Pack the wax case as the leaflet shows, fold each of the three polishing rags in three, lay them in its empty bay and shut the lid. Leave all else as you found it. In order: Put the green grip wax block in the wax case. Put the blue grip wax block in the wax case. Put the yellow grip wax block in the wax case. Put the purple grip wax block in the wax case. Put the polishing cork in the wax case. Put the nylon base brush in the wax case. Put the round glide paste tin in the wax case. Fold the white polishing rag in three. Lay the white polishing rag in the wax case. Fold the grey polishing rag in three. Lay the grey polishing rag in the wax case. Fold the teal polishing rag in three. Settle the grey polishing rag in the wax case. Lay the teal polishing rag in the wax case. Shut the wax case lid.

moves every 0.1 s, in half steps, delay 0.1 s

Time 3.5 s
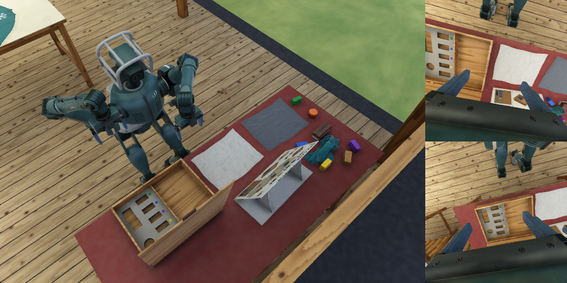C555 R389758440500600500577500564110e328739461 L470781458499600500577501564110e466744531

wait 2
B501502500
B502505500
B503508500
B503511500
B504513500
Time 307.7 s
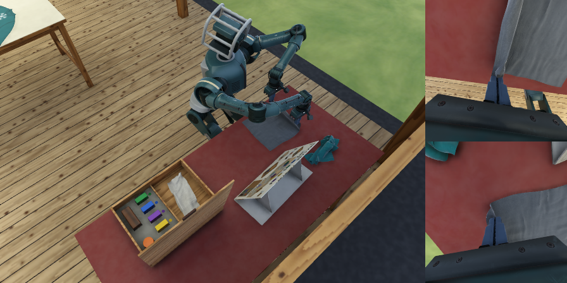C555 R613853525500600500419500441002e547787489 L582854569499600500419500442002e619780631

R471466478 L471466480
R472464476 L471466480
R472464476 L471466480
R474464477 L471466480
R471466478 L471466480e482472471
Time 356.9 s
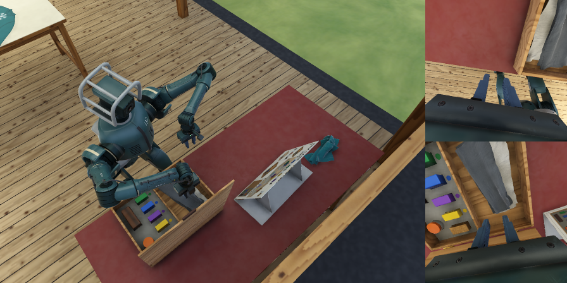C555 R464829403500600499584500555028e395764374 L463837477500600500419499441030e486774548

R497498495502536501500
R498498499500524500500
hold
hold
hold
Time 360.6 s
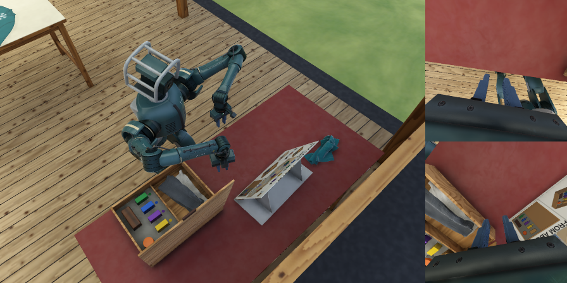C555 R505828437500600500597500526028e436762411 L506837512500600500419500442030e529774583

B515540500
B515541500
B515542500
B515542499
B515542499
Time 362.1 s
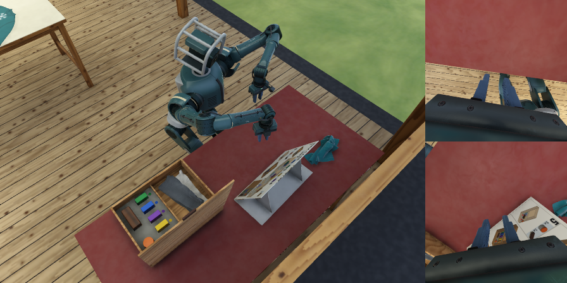C555 R561828482500600499597500525028e493762457 L561837558500600500419499442030e586774630

B514538500
B513536500
B513535499
B513534499
B512533500
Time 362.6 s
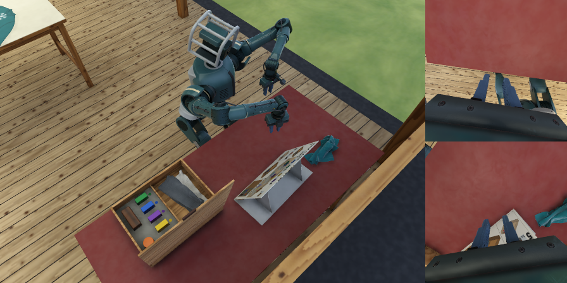C555 R575828494500600499597500525028e506762468 L576837570500600500419499442030e599774640

B511531500
B511530500
B511528500
B510527500
B509525500
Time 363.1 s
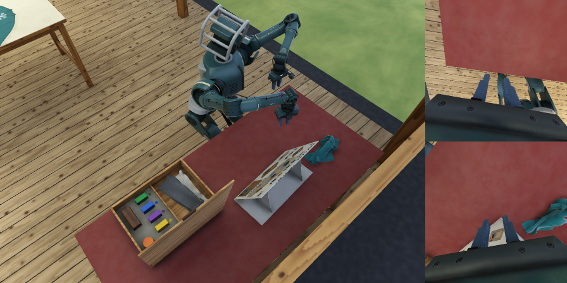C555 R588828505500600499597500525028e519762479 L589837580500600500419499442030e613774651

B508523500
B508521500
R500500500 B507520500
B506518500
B506516500
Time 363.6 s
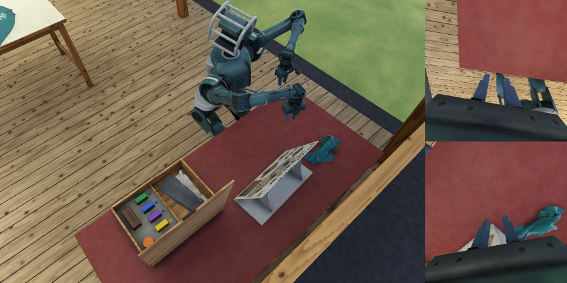C555 R598828513500600500597500525028e529762487 L599837588500600500419499442030e623774659

B505513499
B504511499
B503509500
B503507500
B502505500
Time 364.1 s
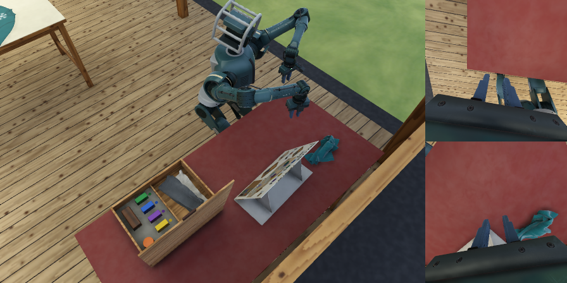C555 R604828517500600499597500525028e534762491 L605837593500600500418499442030e628774664

B501503500
hold
hold
hold
R509508486493496502496
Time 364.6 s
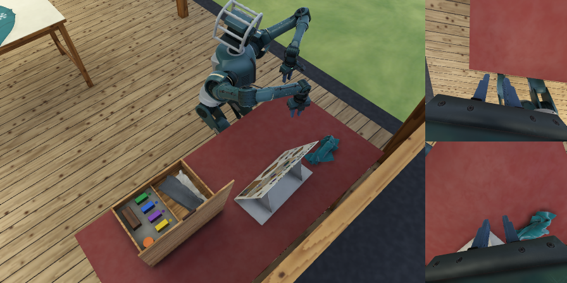C555 R605828518500600500597500525028e536762492 L606837594500600500418499442030e629774665

R517516472486492504492
R527524454479488506500
R533530441473484506492
R537534434470482507500
R537534434470482507495
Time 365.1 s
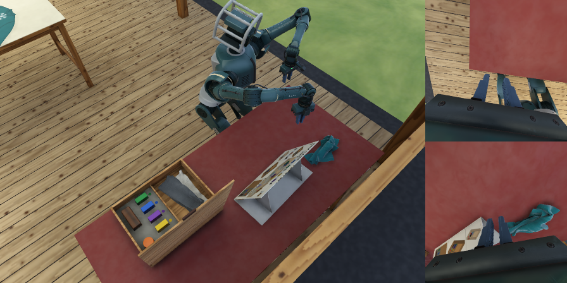C555 R611833508496598483594509534012e542764495 L606837594500600500418500442030e629774665

R537536436473484506500e539532510
R535542442475486505497e535544501
R533556449
R528564456
R524562464498500499500e518558489
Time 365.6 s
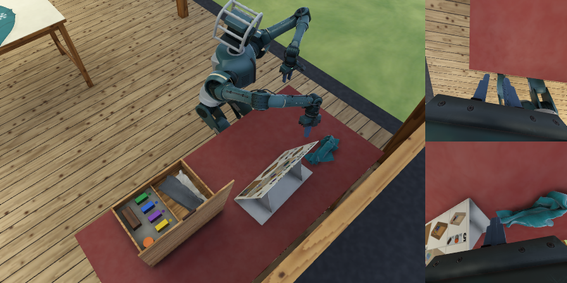C555 R620845493494593465589521541000e552773497 L606837594500600500418500442030e629774665

R519552472
R513538479
R509524486
R504512493
hold
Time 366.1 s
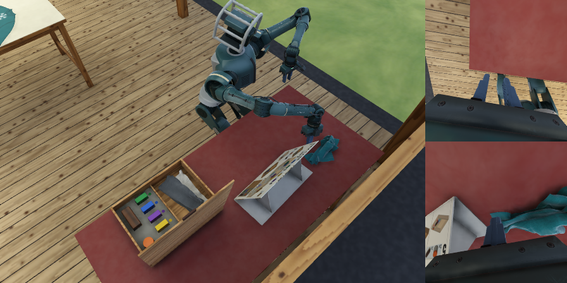C555 R624856487495593464589521541000e556784496 L606837594500600500418500442030e629774665

hold
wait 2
R502504494
R504508489
R503514482
R505518478
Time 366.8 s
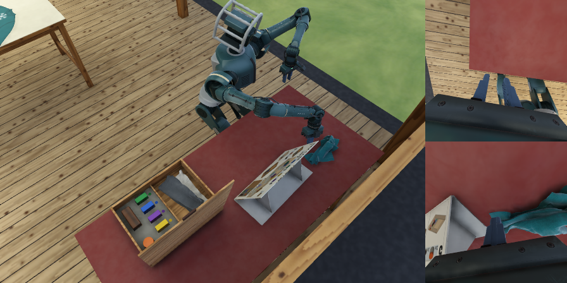C555 R625857485495593464589520541000e556785495 L606837594500600500418499442030e629774665

R505520477
R505522477500498500500
R505522478
R505524478
R503522484
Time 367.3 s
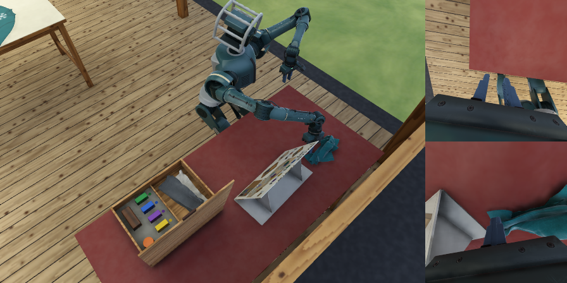C555 R626863479495593465589520542000e557791495 L606837594500600500418499442030e629774665

R502520488
R500514492
R501510496
R501506498
hold
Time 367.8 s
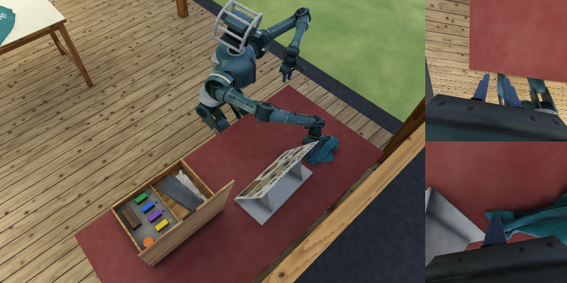C555 R627867477495593464589520542000e558793495 L606837594500600500418499442030e629774665

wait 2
R500502500
R499508497
R499510497
R499508497
R501504498
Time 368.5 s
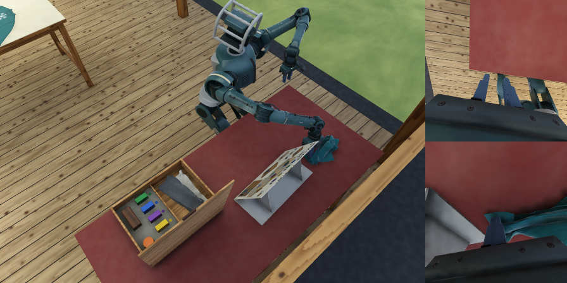C555 R627868476495593464589520542000e558794495 L606837594500600500418499442030e629774665

hold
hold
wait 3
R497504503
R491506508
R486506517
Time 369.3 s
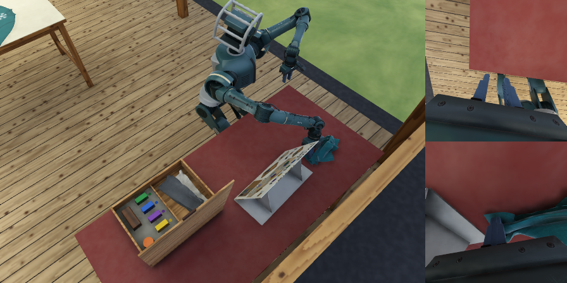C555 R626868477496593464589520542000e557794494 L606837594500600500418499442030e629774665

R480506523
R473508531
R465510537
R461512544
R455514549
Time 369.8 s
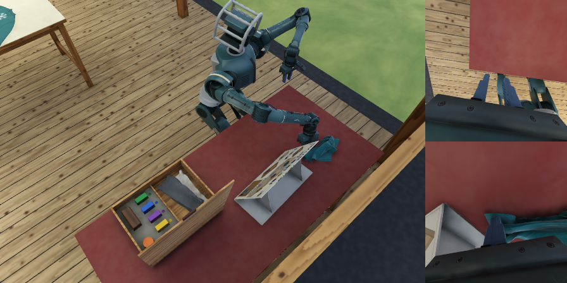C555 R620868484496593464589520542000e554791492 L606837594500600500418499442030e629774665

R452516552
R452518552
R452520552503500503500
R452520554
R450522553
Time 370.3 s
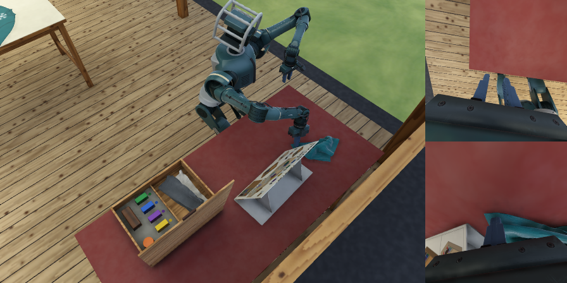C555 R610868496497593463589519542000e549787489 L606837594500600499419499442030e629774665

R448522553
R444522552
R443522549
R441522548
R439522548
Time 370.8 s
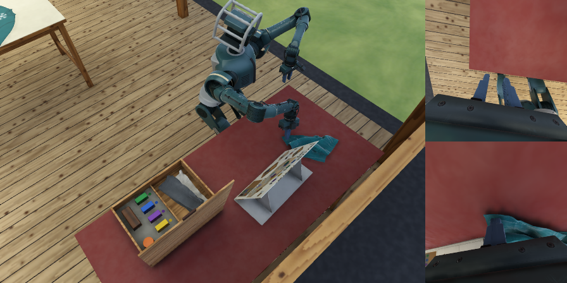C555 R598868509497593463589519542000e547784487 L606837594500600499419499442030e629774665

R438522545
R436520545
R436520545
R436520545
R438520545505500506500
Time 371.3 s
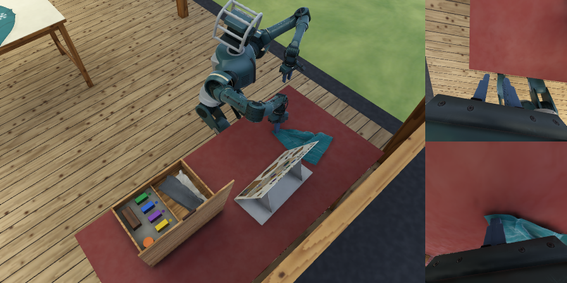C555 R584868520497593463589519542000e545783487 L606837594500600500418499442030e629774665

R437520547
R439518546
R444518545
R452518539
R460518535
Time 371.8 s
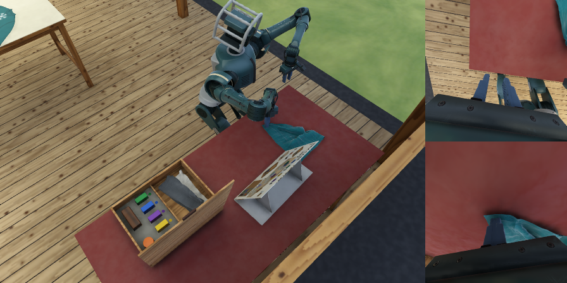C555 R570868532497593463589519542000e548783489 L606837594500600500418499442030e629774665

R468518530
R473516525
R480514517
hold
hold
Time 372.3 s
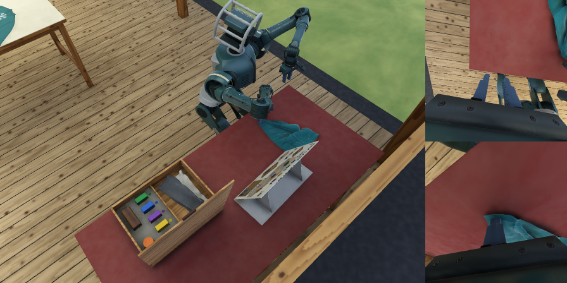C555 R565868537497593464589520542000e551784492 L606837594500600500418499442030e629774665

hold
R497490501503502503508
R496476501503500505512
R502454492505496504500
R509434484510492503507
R515424473514488502500
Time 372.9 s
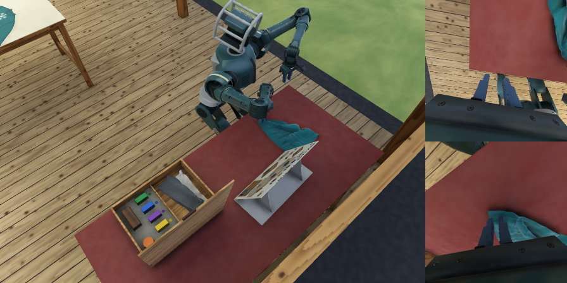C555 R565864537495594466588521543012e548781490 L606837594500600500418499442030e629774665

R519426466516482501503
R520428464516480501500
R522428463516480501504
R522430465516480501500
R520430464516480501503
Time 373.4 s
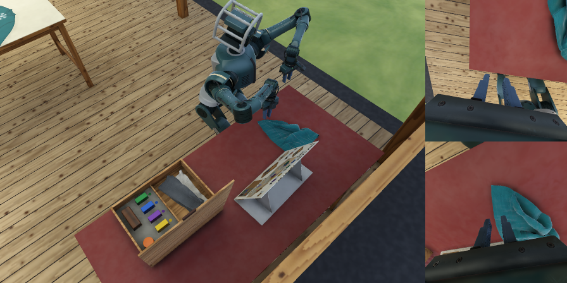C555 R570844529497598479580514558022e528776480 L606837594500600500419499442030e629774665

R520428464518480502500
R520430464518482502500e461496492
R518438468515484500500
R515448473512484502504
R510462480508488500500
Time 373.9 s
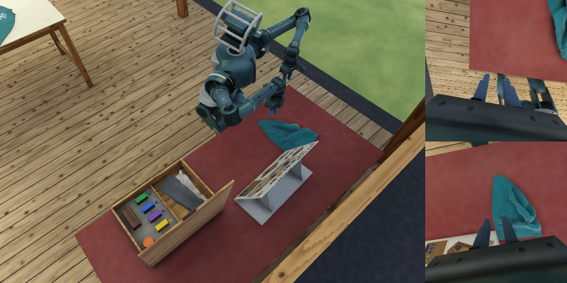C555 R575826520499600495569504572025e516776477 L606837594500600500419499442030e629774665

R508474488506492500500
R504486493
hold
hold
hold
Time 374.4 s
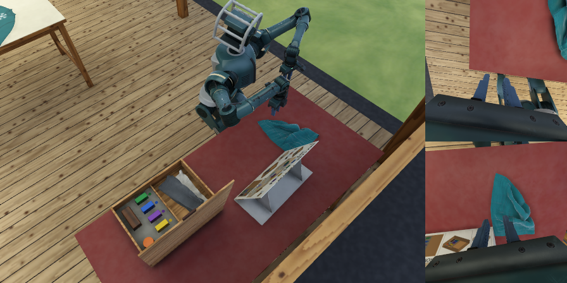C555 R576820517499600500564501577029e514776476 L606837594500600500418499442030e629774665

R499508504500494500500 L502502494500508500500
R496514507500488500500 L502504488500518500500
R494522511500480500500 L503506482500528500500
R493526515500476500500 L503506478500534500500
R491528516500474500500 L503506476500538500500
R491528514500472500500 L503506476500538500500
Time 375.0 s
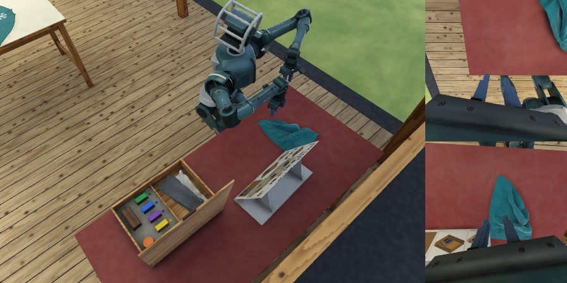C555 R575824519498600500554501584029e515778476 L606838591500600500409499458030e631775661

R491528514500472500500 L503508476500540500500
R491530514501472498500 L504508474500540500500
R491530516501472498500 L504508474500540500500
R491528514500472500500 L504506474500538500500e503502476
R491528516500472500500e504506499 L505506477500538500500
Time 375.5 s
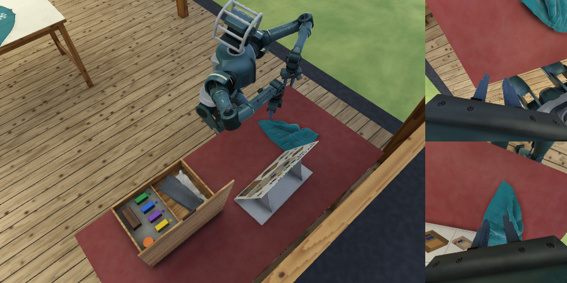C555 R573832523499600500528500596029e516782475 L608840583499600500400499496030e633778653

R491530516500472500500e503504499 L505506477500538500500
R491528514500472500500 L503508476500538500500
R491528514500472500500 L504508474498540499500
R491528514501472498500 L505508472498540499500
R491530516501472498500 L506508473500538500500
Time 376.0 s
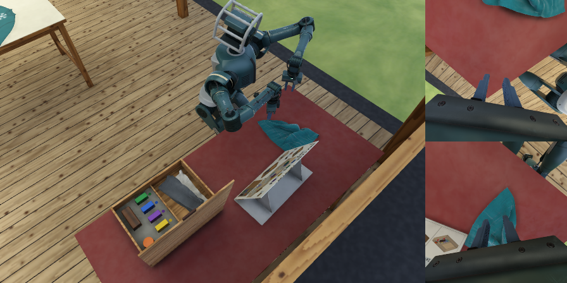C555 R571839527499600500505500600029e517784474 L609841578500600500404500528030e634779648

R491528514500472500500 L506510473501538498500
R491528516500472500500 L506510473501540498500
R491528514500472500500 L506510473500540500500
R491530516500472500500 L509510471500538500500
R491530514501472498500 L509510471500538500500
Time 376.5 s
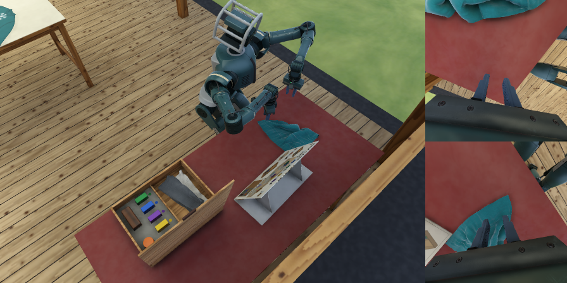C555 R568847531499600500477500597029e520788474 L611844570500600500422500563030e635783639

R491530516501472498500 L507510471500538500500e500506475
R490534518500474500500 L507510471500540500500e499506477
R492538520500474500500 L507512471500540500500e499508477
R492546520500474500500 L506512473500540500500
R492550520500476500500 L506510473500538500500
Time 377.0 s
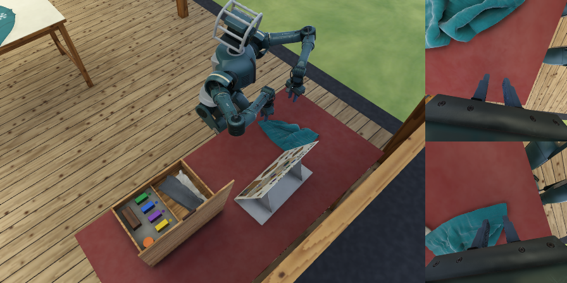C555 R566855535500600500456500590029e523791474 L612847563500600500446500584030e634785634

R493550517500486500500 L508508475500534500500
R497542510500494500500e516516503 L507508479500528500500
R499532502 L503506484498520499500
R500522500 L504504489498514499500
R500512500
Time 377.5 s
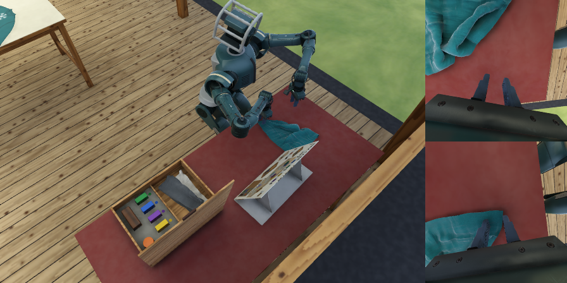C555 R565866538500600500446500584029e527797475 L614849557500600500471500596030e634787628

hold
L500500500500500500500
hold
L498500499500500500497
R500500500500502500500 L500502494500492500500
R501500498500504500500 L500506487500484500497
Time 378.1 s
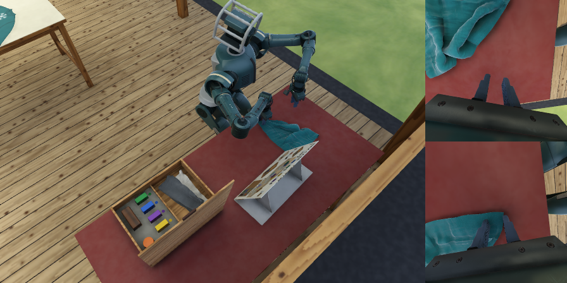C555 R565868538500600500446500584029e528798475 L614849556500600500474500597027e634788628

R501500498500506500500 L500512479500476500500
R501500498500508500500 L500514473500468500496
R501500498500508500500 L499516468500464500500
R501500498500508500500 L500516466500464500496
R501500498500510500500 L500516466500464500500
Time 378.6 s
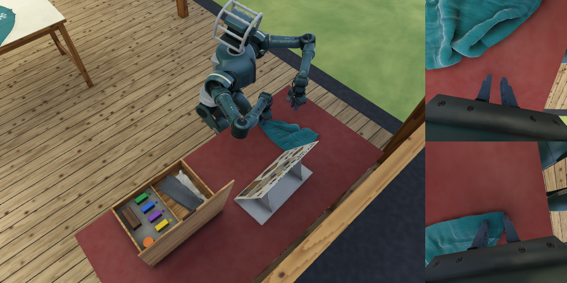C555 R565868538500600500452500588029e527798474 L614853549500600500447500585016e632789620

R501500496500510500500 L499516468500464500497
R501500496500508500500 L499516468498464499500
R501500498500508500500 L499516468498464499497
R501500498500508500500 L499516468499466502500
R501500498500510500500 L499520470499468502497
